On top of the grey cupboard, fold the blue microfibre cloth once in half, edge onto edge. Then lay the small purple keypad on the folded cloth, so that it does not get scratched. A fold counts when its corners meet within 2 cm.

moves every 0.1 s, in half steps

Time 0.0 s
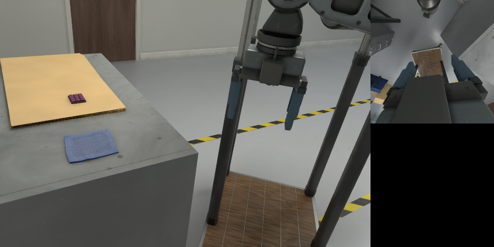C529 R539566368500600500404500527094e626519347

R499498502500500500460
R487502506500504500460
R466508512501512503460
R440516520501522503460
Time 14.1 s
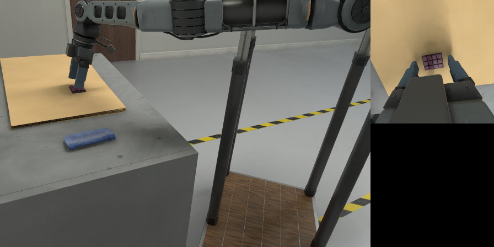C529 R416604483477597487450500587077e506534445

R502506501
R502508501
R502508501
R502506501
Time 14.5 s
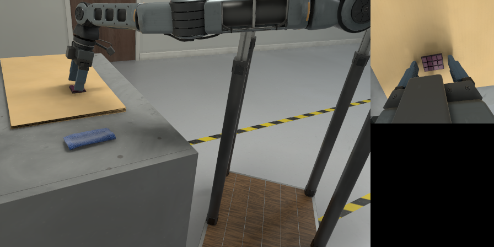C529 R415606483477597487450500587077e506535446

R504508501
R504508501
R504508501
R502506501
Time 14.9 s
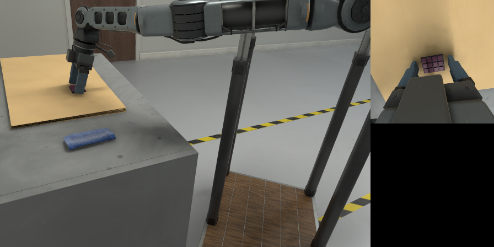C529 R416609483477597487450500587077e506537447

R502506501
R502496501
hold
hold
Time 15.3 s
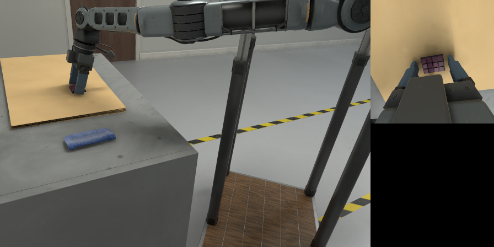C529 R416609483478597487450500587077e506537447

hold
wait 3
R501496503500500500474
hold
hold
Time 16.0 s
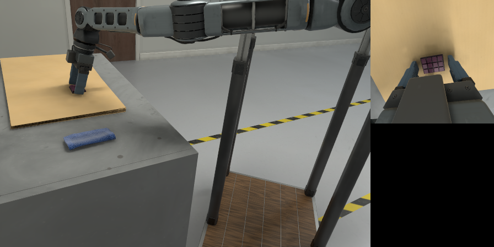C529 R415609483478597487450500587077e506537447

hold
hold
hold
hold
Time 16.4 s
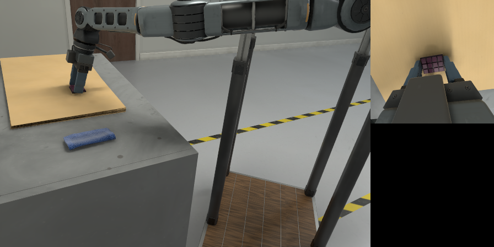C529 R415609483478597487450500587057e506537447

hold
R504494501
R504484501500500500490
R503470499
R504458495
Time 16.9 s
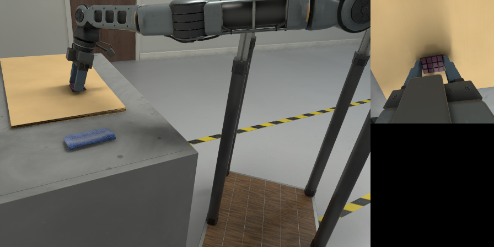C529 R416607483478597487450500587057e506536446

R507454492
R506468494
R503484499
hold
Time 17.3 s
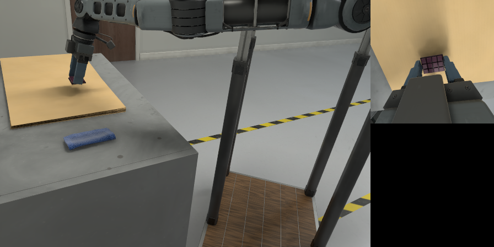C529 R416601482478597487450500587057e506533443

hold
hold
hold
R508492488499508502500
R515488476499518502500
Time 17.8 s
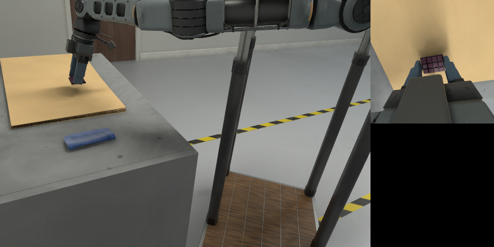C529 R417600480476596488454500589057e506533440

R520484460500526500500
R523484453501534498500e512490415
R525488445500536500500
R528492444500538500500
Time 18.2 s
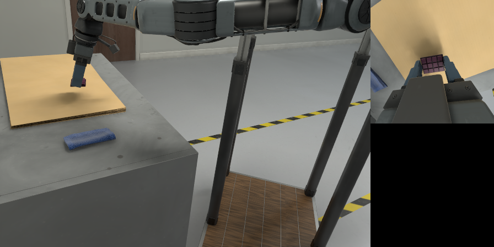C529 R421598469474596494477500597057e508531422

R528496444500538500500
R526496443500538500500
R528498444498538499500
R528496444498538499500e529498434
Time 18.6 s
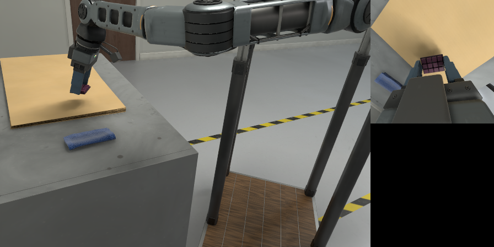C529 R427598457473596501506500600057e514533405

R528496444501538498500e530498438
R527496442501538498500e534500440
R528498444500538500500
R528498444500538500500
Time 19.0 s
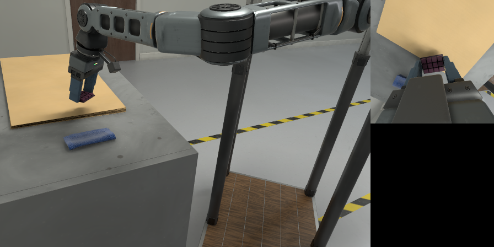C529 R432598445475596509534500594057e521533392

R528496444500538500500
R528496444500538500500
R528496444498538499500
R529496442498538499500e533496461
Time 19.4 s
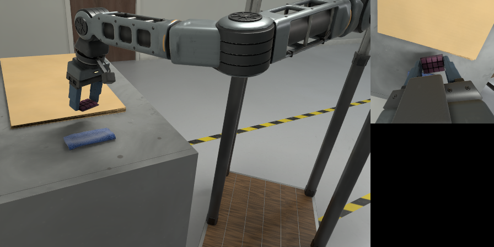C529 R438598432479597515559500581057e529534382

R528498444500538500500
R528502444500538500500
R528512444500534500500
R526520443500528500500
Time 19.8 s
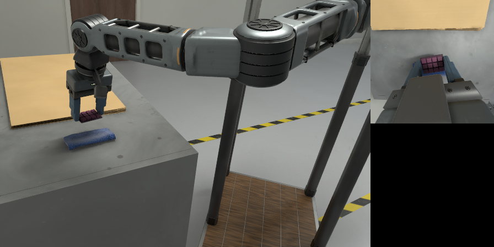C529 R443600419484596521578500563057e536535375

R523526453500520500500
R516524467498514499500
R510512482497508501500
R504502495e503496497
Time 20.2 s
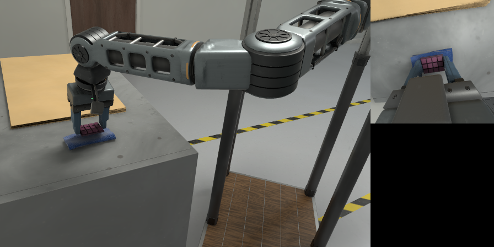C529 R446605413485597521583501555057e540539372

hold
R501496503
hold
R500500500
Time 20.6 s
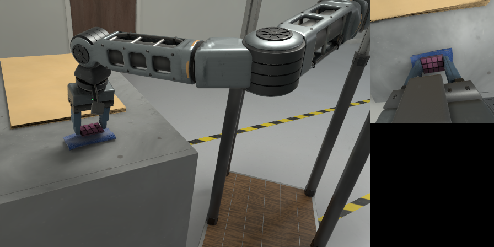C529 R446605413485597521583501555057e540538372

R498504499501500498500
R499506502
R499506502
R501508503
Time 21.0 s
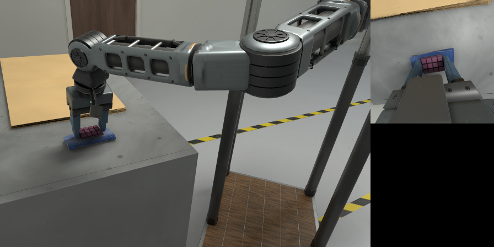C529 R446607413486597522583500555057e539539373

R501508503
R502506501
R502506501
R502506501
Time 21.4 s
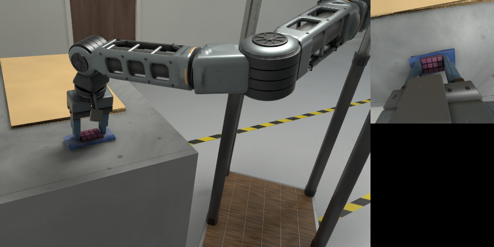C529 R446609413486597522583500555057e539541373

R501506503
R501506503
R502508501
R502496501
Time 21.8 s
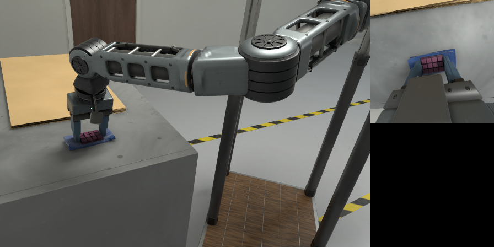C529 R446610413486597522583500555057e539541374

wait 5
R501498503500500500510
R501498503500500500506
hold
hold
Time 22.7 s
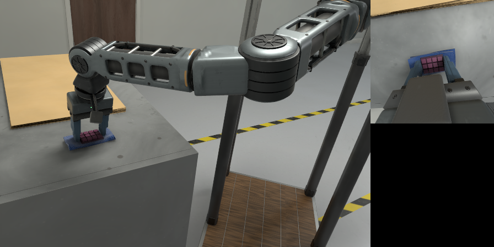C529 R446610413486597522583500555057e539541374

hold
R502496501
hold
hold
R501494503
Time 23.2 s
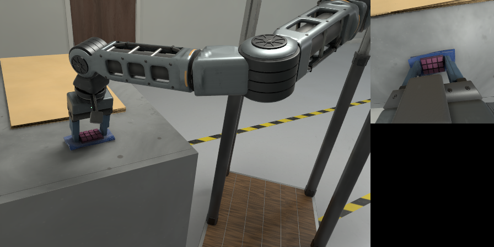C529 R446610413486597522583500555063e539541374

R501484503
R502470501500502500531
R502452501
R502436501
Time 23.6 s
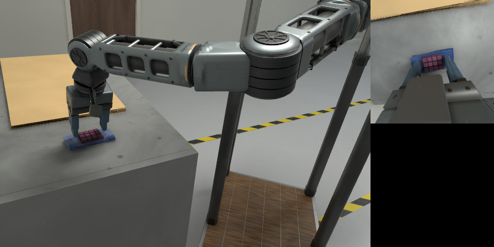C529 R446605413486597522584499554065e539539373

R502424501e501458490
R502422501e499454491
R502432501
R501448503
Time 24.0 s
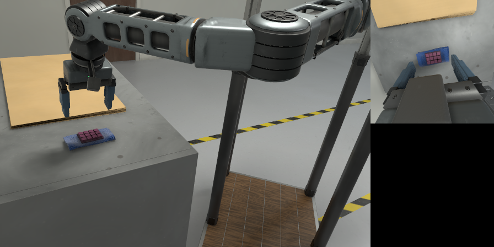C529 R446590413486597522584500554094e539531371

R501470503
hold
hold
R502498501
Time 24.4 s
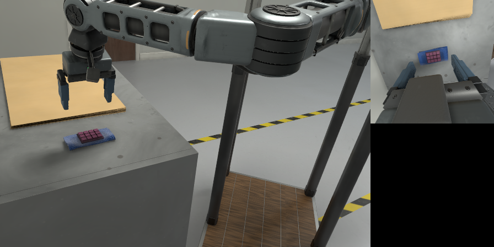C529 R446586413486597522584499554094e539529371

hold
hold
hold
hold
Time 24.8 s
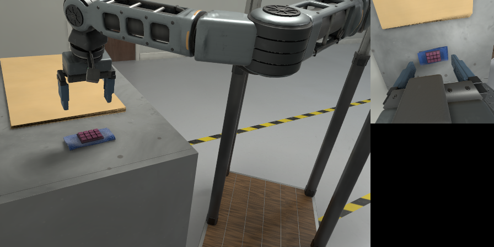C529 R446586413486597522584499554094e539529371

hold
hold
hold
hold
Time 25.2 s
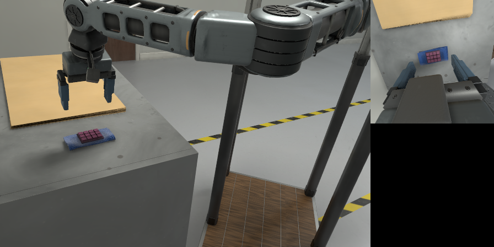C529 R446586413486597522584499554094e539529371

done
